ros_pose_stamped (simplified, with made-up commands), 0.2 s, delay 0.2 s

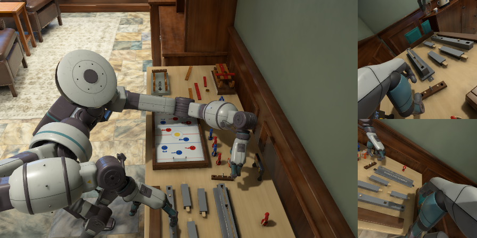R 543 -400 230, 0 0 -100, 100 0 0, 119, tips 21 -14 152, 30 130 154, 6 130 155. L 826 0 59, -7 -3 -100, -9 100 -3, 20, tips 24 -30 133, 25 -86 135, 9 -54 93. Base. Camera 711 -965 1127, -12 77 -63, 99 16 2
right_pose: {position: {x: 0.5431, y: -0.3999, z: 0.2305}, orientation: {x: -0.707, y: -0.707, z: 0.000, w: 0.000}}
right_gripper: {position: 0.1190}
right_thumb: {thumb_x: 0.0213, thumb_y: -0.0136, thumb_z: 0.1519}
right_index: {index_x: 0.0299, index_y: 0.1296, index_z: 0.1536}
right_middle: {middle_x: 0.0057, middle_y: 0.1302, middle_z: 0.1545}
left_pose: {position: {x: 0.8256, y: -0.0001, z: 0.0591}, orientation: {x: 0.043, y: -0.998, z: 0.014, w: 0.038}}
left_gripper: {position: 0.0197}
left_thumb: {thumb_x: 0.0239, thumb_y: -0.0302, thumb_z: 0.1335}
left_index: {index_x: 0.0254, index_y: -0.0864, index_z: 0.1352}
left_middle: {middle_x: 0.0086, middle_y: -0.0541, middle_z: 0.0930}
base: {forward: 0.0000, left: 0.0000, turn_left: 0.000}

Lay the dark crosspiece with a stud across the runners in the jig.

right_pose: {position: {x: 0.5432, y: -0.4000, z: 0.2307}, orientation: {x: -0.707, y: -0.707, z: 0.000, w: 0.000}}
left_pose: {position: {x: 0.8256, y: -0.0001, z: 0.0561}, orientation: {x: 0.043, y: -0.998, z: 0.014, w: 0.037}}
left_thumb: {thumb_x: 0.0240, thumb_y: -0.0299, thumb_z: 0.1335}
left_index: {index_x: 0.0254, index_y: -0.0862, index_z: 0.1352}
left_middle: {middle_x: 0.0086, middle_y: -0.0541, middle_z: 0.0931}
base: {forward: 0.0000, left: 0.0001, turn_left: 0.000}
